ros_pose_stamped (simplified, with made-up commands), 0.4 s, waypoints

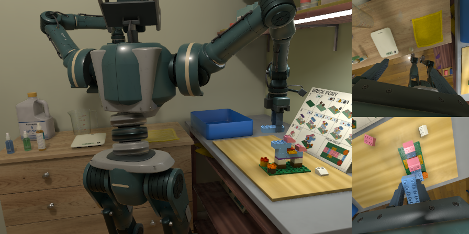R 192 -490 171, 0 0 -100, -94 -35 0, 30. L 380 260 402, 0 0 -100, 0 -100 0, 110. Base. Camera -897 -471 465, 92 32 -23, 32 -95 -4
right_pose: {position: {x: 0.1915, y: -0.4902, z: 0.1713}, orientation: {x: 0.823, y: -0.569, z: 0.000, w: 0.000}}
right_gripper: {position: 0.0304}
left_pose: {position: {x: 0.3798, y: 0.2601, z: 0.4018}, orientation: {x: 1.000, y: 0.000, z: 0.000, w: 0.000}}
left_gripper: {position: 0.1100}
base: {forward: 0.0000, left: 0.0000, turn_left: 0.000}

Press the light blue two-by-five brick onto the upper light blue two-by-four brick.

right_pose: {position: {x: 0.1695, y: -0.4960, z: 0.1467}, orientation: {x: 0.843, y: -0.537, z: -0.004, w: 0.002}}
right_gripper: {position: 0.0000}
left_pose: {position: {x: 0.3802, y: 0.2597, z: 0.4018}, orientation: {x: 1.000, y: 0.000, z: 0.000, w: 0.000}}
base: {forward: -0.0001, left: -0.0001, turn_left: 0.000}
